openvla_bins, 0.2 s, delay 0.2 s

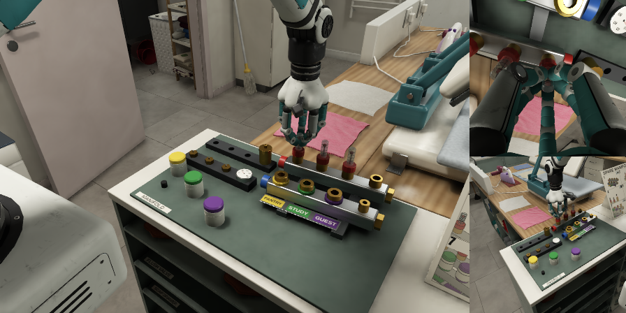R 149 -42 795, 3 83 56, -34 -52 78, 9, tips 0 -13 146, 12 -4 145, 7 10 146, -7 10 146, -11 -4 146. Base. Camera 538, -3 -83 -56

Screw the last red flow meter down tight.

128 128 129 130 193 171 0 128 128 128 128 128 128 128 128 128 128 128 128 128 128 128 128 128 128
